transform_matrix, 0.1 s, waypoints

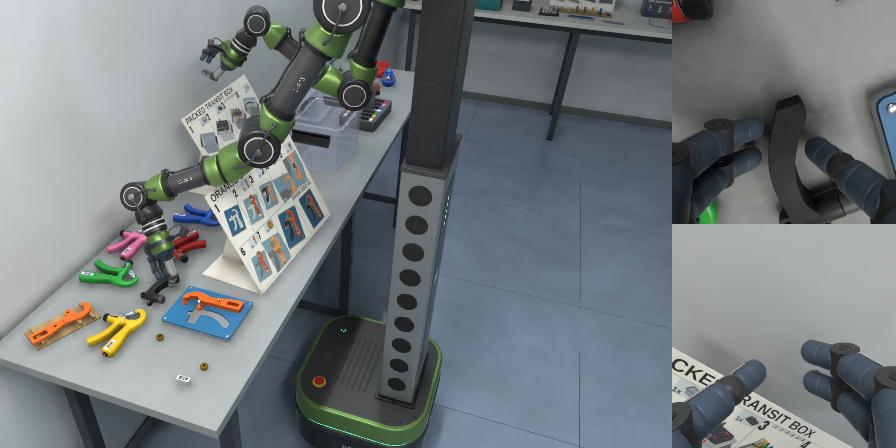R 612 -90 411, 87 -20 -45, 23 -65 72, 24, tips 0 -21 146, 12 20 147, -12 20 147. L 477 436 23, 0 -1 -100, -87 49 0, 28, tips 0 23 145, 12 -22 147, -12 -22 147. Base. Camera -315 1415 1035, 26 -78 -57, -94 -33 3
right matrix: 0.444 0.225 0.867 0.612 0.731 -0.651 -0.205 -0.090 0.518 0.725 -0.454 0.411; gripper: 0.024; thumb: 0.000 -0.021 0.146; index: 0.012 0.020 0.147; middle: -0.012 0.020 0.147
left matrix: -0.485 -0.874 -0.002 0.477 -0.874 0.485 -0.008 0.436 0.008 -0.002 -1.000 0.023; gripper: 0.028; thumb: 0.000 0.023 0.145; index: 0.012 -0.022 0.147; middle: -0.012 -0.022 0.147
base: 0.000 0.000 0.000

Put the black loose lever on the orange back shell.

right matrix: 0.444 0.225 0.867 0.612 0.731 -0.651 -0.204 -0.090 0.519 0.725 -0.454 0.411
left matrix: -0.485 -0.875 -0.003 0.477 -0.874 0.485 -0.008 0.436 0.008 -0.002 -1.000 0.023; gripper: 0.011; thumb: 0.000 0.016 0.145; index: 0.012 -0.013 0.147; middle: -0.012 -0.014 0.147
